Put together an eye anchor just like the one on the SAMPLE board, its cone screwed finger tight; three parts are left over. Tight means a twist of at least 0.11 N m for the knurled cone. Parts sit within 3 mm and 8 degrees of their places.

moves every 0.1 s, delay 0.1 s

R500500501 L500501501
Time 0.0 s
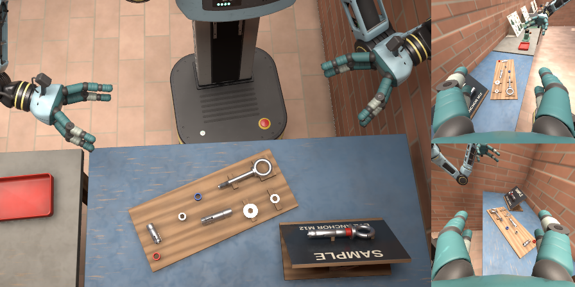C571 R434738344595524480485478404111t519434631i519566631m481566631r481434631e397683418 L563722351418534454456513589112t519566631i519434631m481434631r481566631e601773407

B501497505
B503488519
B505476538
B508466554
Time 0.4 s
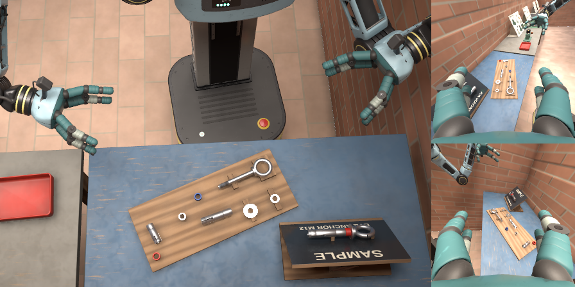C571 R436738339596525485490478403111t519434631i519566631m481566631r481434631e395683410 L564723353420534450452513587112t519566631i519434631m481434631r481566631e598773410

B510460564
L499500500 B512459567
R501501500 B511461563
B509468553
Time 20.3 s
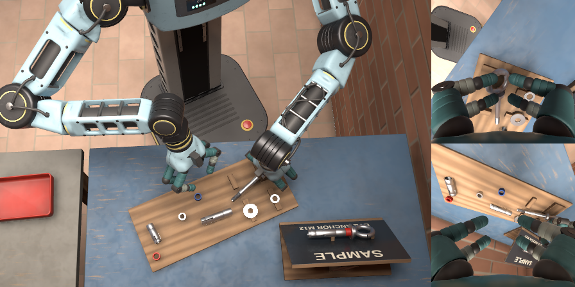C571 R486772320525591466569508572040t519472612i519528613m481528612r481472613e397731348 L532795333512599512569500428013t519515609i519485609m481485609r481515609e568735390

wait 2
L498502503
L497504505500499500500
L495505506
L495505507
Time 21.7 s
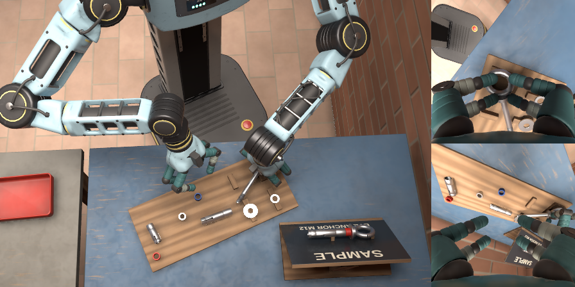C571 R486772320525591466569508572040t519472612i519528613m481528612r481472613e397731348 L529798336512599512570500429013t519515609i519485609m481485609r481515609e568737391

hold
hold
L500500501
L500499501
L500498501m500499500
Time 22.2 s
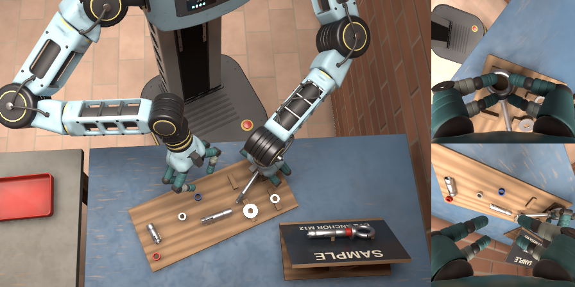C571 R486772320525591466569508572040t519472612i519528613m481528612r481472613e397731348 L529798336512599512570500429013t519515609i519485609m481485609r481515609e568737391

L500496501
L500495501
L500496501m500501500
Lm500501500
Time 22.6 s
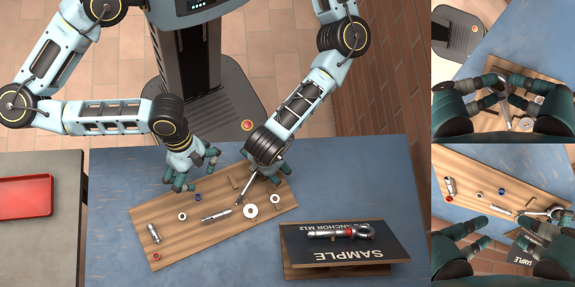C571 R486772320525591466569508572040t519472612i519528613m481528612r481472613e397731348 L529796336512599512570500429013t519515609i519485609m481485609r481515609e568736391

hold
hold
L501494503500499500500
L502488507500498500500
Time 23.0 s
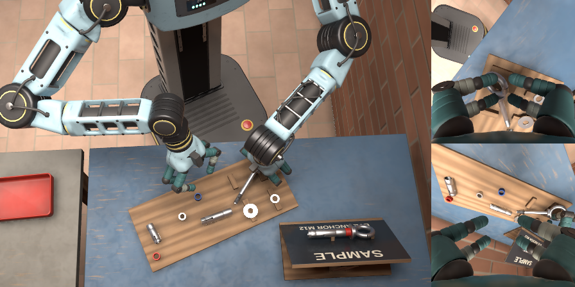C571 R486772320525591466569508572040t519472612i519528613m481528612r481472613e397731348 L529795337512599512570500429013t519515609i519485609m481486609r481515609e568736391

L506485515500495500500
L509488523500491500500
L511495529501488499500
L511503531501487499500
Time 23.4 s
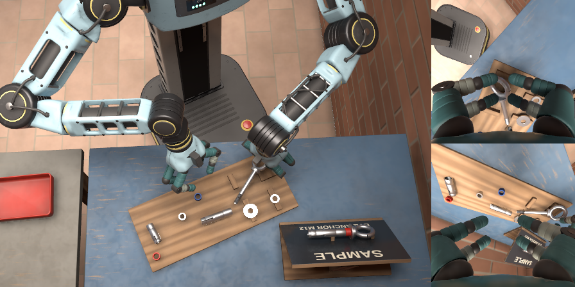C571 R486772320525591466569508572040t519472612i519528613m481528612r481472613e397731348 L531791342511599512576500435013t519515609i519485609m481486609r481515609e574737394

L510513528501488499500
L507519523501489500500
L504521515
L501519507501496500500
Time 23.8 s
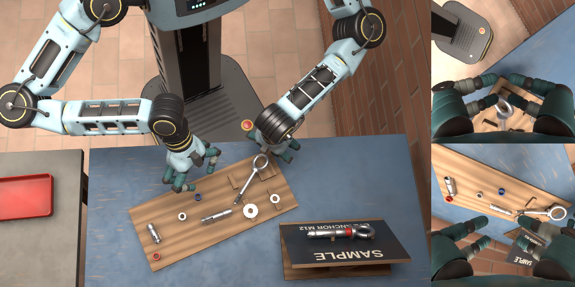C571 R487772320525591466569508572040t519472612i519528613m481528612r481472613e397731348 L534796350510599514583500445013t519515609i519485609m481486609r481515609e579741400

L498514499501498500500
L495509494
L494505493
L494504493
